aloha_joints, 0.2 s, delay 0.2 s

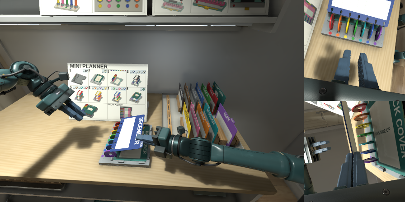R joints 47 48 -76 121 -162 15 124, 435 1 99, 49 84 -24, -4 -26 -97, 1. L joints 98 52 -101 80 -49 76 -77, 515 221 162, -8 -58 -81, -99 14 -1, 15. Torso joints 346. Base. Head -6 35. Camera 117 -9 491, 81 -9 -57, -11 -99 0
[1.717, 0.906, -1.768, 1.390, -0.858, 1.321, -1.345, 0.13, 0.812, 0.846, -1.321, 2.107, -2.825, 0.260, 2.161, 0.01, 0.346, 0.000, 0.000, 0.000, -0.105, 0.612]

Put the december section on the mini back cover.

[1.717, 0.906, -1.768, 1.390, -0.858, 1.321, -1.345, 0.13, 0.812, 0.851, -1.324, 2.105, -2.821, 0.256, 2.158, 0.00, 0.346, 0.000, 0.000, 0.000, -0.103, 0.612]
